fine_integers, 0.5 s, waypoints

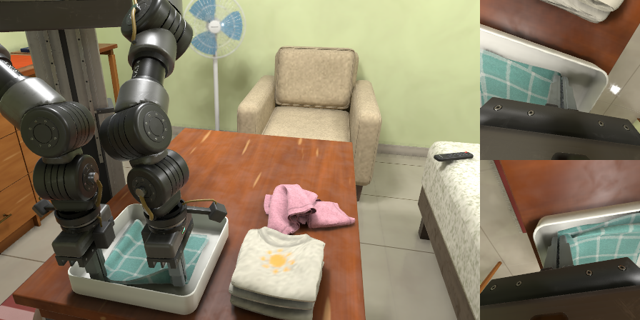R 544 5 25, -3 6 -100, -86 51 6, 2. L 608 140 25, 1 8 -100, 86 -51 -3, 2. Camera 1126 49 510, -83 34 -44, 38 93 0
54416,470,2498,-15475,27257,1060,171,60787,14012,2487,-26732,-15238,-706,215

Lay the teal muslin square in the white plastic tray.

54412,510,2480,-15483,27251,1070,1771,60795,13970,2474,-26742,-15233,-706,2615
